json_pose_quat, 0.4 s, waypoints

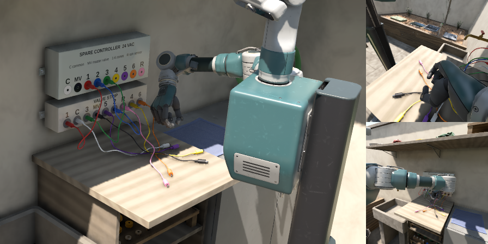R 438 -386 112, -46 7 -89, 9 100 3, 10, tips 17 29 106, 18 65 108, 6 44 74, -10 40 66, -21 39 60. Base. Camera -255 1251 864, 35 -86 -38, -91 -41 9
{"arm": {"position": [0.438, -0.386, 0.112], "rotation": [0.238, -0.042, -0.970, -0.024], "gripper": 0.010, "thumb": [0.017, 0.029, 0.106], "index": [0.018, 0.065, 0.108], "middle": [0.006, 0.044, 0.074], "ring": [-0.010, 0.040, 0.066], "little": [-0.021, 0.039, 0.060]}, "base": [0.000, 0.000, 0.000]}

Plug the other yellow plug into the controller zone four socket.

{"arm": {"position": [0.406, -0.435, 0.046], "rotation": [0.229, 0.321, -0.916, 0.076], "index": [0.017, 0.064, 0.108], "little": [-0.021, 0.039, 0.059]}}
